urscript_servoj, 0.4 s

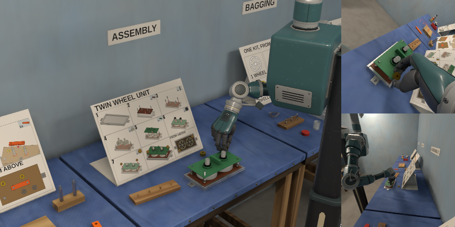R joints -8 44 -20 114 68 -66 -60, 321 -143 68, 0 0 -100, 12 99 0, 18, tips 14 30 124, 24 63 126, 6 64 125, -10 40 63, -21 39 57. Torso joints 843. Base. Camera -258 1300 980, 44 -78 -45, -87 -50 1
servoj([-0.1442, 0.7739, -0.3486, 1.9974, 1.1887, -1.1600, -1.0390])
rq_move(207)
set_thumb([0.014, 0.030, 0.124])
set_index([0.024, 0.063, 0.126])
set_middle([0.006, 0.064, 0.125])
set_ring([-0.010, 0.040, 0.063])
set_little([-0.021, 0.039, 0.057])
set_torso([0.843])
set_base([0.000, 0.000, 0.0000])

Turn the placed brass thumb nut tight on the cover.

servoj([-0.4884, 0.4045, -0.1064, 2.2089, 0.4323, -1.0172, -0.2237])
rq_move(245)
set_thumb([0.016, 0.038, 0.123])
set_index([0.023, 0.060, 0.125])
set_middle([0.006, 0.060, 0.124])
set_ring([-0.010, 0.040, 0.059])
set_little([-0.021, 0.040, 0.054])
